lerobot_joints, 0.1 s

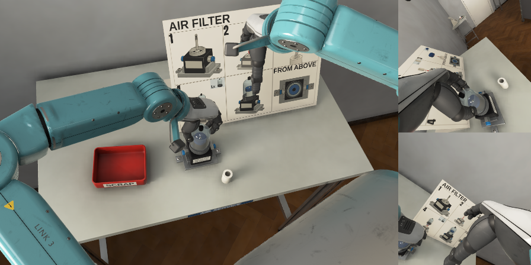R joints 134 6 -79 78 80 -98 70, 557 20 320, 0 0 -100, 100 0 0, 96, tips 15 -12 123, 24 105 124, 6 106 125. L joints -41 137 58 112 109 -38 1, 519 112 122, 0 1 -100, -51 86 1, 39, tips 16 -20 124, 25 -74 125, 7 -73 126. Torso joints 170. Base. Camera 127 166 799, 50 -6 -86, -5 -100 5
{"right_j1.pos": 133.7, "right_j2.pos": 6.2, "right_j3.pos": -78.7, "right_j4.pos": 78.0, "right_j5.pos": 79.5, "right_j6.pos": -98.3, "right_j7.pos": 70.2, "right_grip.pos": 100, "right_thumb_x.pos": 15.1, "right_thumb_y.pos": -12.0, "right_thumb_z.pos": 123.1, "right_index_x.pos": 24.0, "right_index_y.pos": 105.4, "right_index_z.pos": 124.3, "right_middle_x.pos": 6.2, "right_middle_y.pos": 106.3, "right_middle_z.pos": 125.3, "left_j1.pos": -41.2, "left_j2.pos": 137.0, "left_j3.pos": 57.6, "left_j4.pos": 112.4, "left_j5.pos": 109.3, "left_j6.pos": -37.8, "left_j7.pos": 0.9, "left_grip.pos": 41, "left_thumb_x.pos": 15.6, "left_thumb_y.pos": -19.5, "left_thumb_z.pos": 124.2, "left_index_x.pos": 24.8, "left_index_y.pos": -74.0, "left_index_z.pos": 125.5, "left_middle_x.pos": 6.6, "left_middle_y.pos": -73.4, "left_middle_z.pos": 125.7, "t1.pos": 169.6, "forward.pos": 0.0, "left.pos": 0.0, "turn_left.pos": 0.0}

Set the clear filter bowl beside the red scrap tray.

{"right_j1.pos": 133.6, "right_j2.pos": 6.2, "right_j3.pos": -78.7, "right_j4.pos": 78.2, "right_j5.pos": 79.5, "right_j6.pos": -98.3, "right_j7.pos": 70.3, "right_grip.pos": 100, "right_thumb_x.pos": 15.1, "right_thumb_y.pos": -12.0, "right_thumb_z.pos": 123.1, "right_index_x.pos": 23.4, "right_index_y.pos": 105.5, "right_index_z.pos": 124.3, "right_middle_x.pos": 6.2, "right_middle_y.pos": 106.3, "right_middle_z.pos": 125.3, "left_j1.pos": -33.3, "left_j2.pos": 140.5, "left_j3.pos": 50.9, "left_j4.pos": 119.1, "left_j5.pos": 89.8, "left_j6.pos": -35.9, "left_j7.pos": 38.8, "left_grip.pos": 25, "left_thumb_x.pos": 17.3, "left_thumb_y.pos": -42.3, "left_thumb_z.pos": 118.2, "left_index_x.pos": 22.8, "left_index_y.pos": -60.7, "left_index_z.pos": 122.6, "left_middle_x.pos": 6.1, "left_middle_y.pos": -60.0, "left_middle_z.pos": 121.4, "t1.pos": 169.9, "forward.pos": -0.1, "left.pos": 0.1, "turn_left.pos": 0.0}
